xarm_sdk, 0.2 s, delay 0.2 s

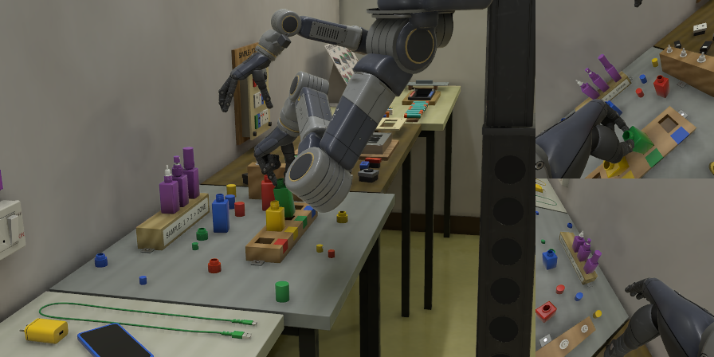R 542 -220 244, 0 0 -100, 88 48 0, 96, tips 15 -12 123, 21 106 124, 4 106 125, -13 107 122, -28 104 102. L 376 48 124, -11 -11 -99, -98 17 9, 5, tips 15 -33 124, 15 -61 125, 7 -45 63, -10 -43 56, -22 -42 51. Base. Camera -116 1641 576, 30 -92 -26, -95 -30 -4
right.set_servo_cartesian([541.9, -219.8, 243.9, 179.8, 0.0, 118.6])
right.set_gripper_position(850)
right.move_thumb(15.0, -12.0, 123.1)
right.move_index(21.1, 105.6, 124.2)
right.move_middle(4.0, 106.3, 125.3)
right.move_ring(-12.5, 106.7, 121.6)
right.move_little(-28.1, 104.4, 102.2)
left.set_servo_cartesian([375.9, 48.3, 124.1, 175.0, -7.4, -99.0])
left.set_gripper_position(41)
left.move_thumb(15.1, -33.1, 124.1)
left.move_index(15.4, -60.7, 125.5)
left.move_middle(7.0, -44.8, 63.2)
left.move_ring(-9.9, -43.0, 55.8)
left.move_little(-21.9, -42.0, 50.5)
base.move(0.0, 0.0, 0.0)

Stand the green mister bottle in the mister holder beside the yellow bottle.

right.set_servo_cartesian([541.6, -219.3, 244.2, 179.7, 0.0, 118.6])
left.set_servo_cartesian([375.5, 48.9, 114.2, 177.5, -5.7, -99.9])
left.set_gripper_position(0)
left.move_thumb(16.3, -46.7, 120.0)
left.move_index(17.5, -46.8, 121.2)
left.move_middle(6.9, -44.8, 63.2)
left.move_ring(-10.0, -43.3, 55.6)
left.move_little(-21.6, -42.1, 50.4)
base.move(-0.2, 0.0, 0.0)
